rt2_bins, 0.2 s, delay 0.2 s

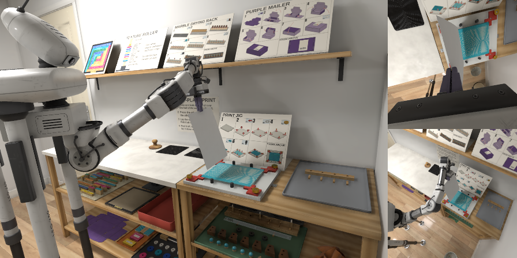R 723 289 1141, 8 -8 -99, 70 -70 11, 1. Base. Camera 465 -879 1326, 18 96 -23, 98 -20 -7

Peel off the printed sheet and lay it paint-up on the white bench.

0 101 155 127 134 134 128 254 128 128 128
